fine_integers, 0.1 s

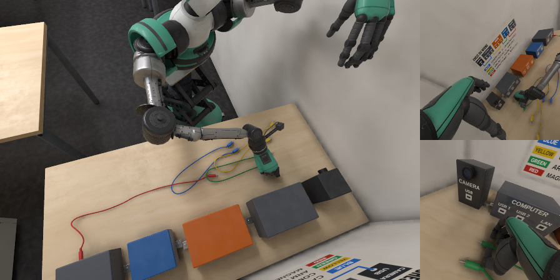R 680 -139 747, 21 32 -93, 88 -46 4, 12, tips 17 28 106, 17 66 108, 6 43 74, -10 40 66, -21 39 60. L 595 -11 1220, 4 -7 -100, -61 78 -8, 96, tips 15 12 123, 21 -106 124, 4 -106 125, -13 -107 122, -28 -104 102. Base. Camera 616 -536 1516, -25 37 -90, 75 66 6
67953,-13896,74675,-25027,-15270,-5213,1155,1716,2807,10619,1733,6588,10793,590,4336,7398,-953,3993,6589,-2094,3915,5974,59482,-1101,121960,-10171,29520,-1238,9600,1505,1200,12308,2109,-10567,12423,400,-10621,12530,-1254,-10689,12155,-2815,-10437,10222,0,0,0

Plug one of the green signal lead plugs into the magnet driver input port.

67908,-13967,74423,-25029,-15266,-5217,1173,1751,2806,10595,1720,6538,10782,577,4381,7376,-957,3985,6587,-2069,3919,5977,59475,-1106,121960,-10171,29521,-1238,9600,1505,1200,12308,2110,-10567,12423,400,-10620,12530,-1254,-10690,12154,-2815,-10437,10222,-3,1,-2
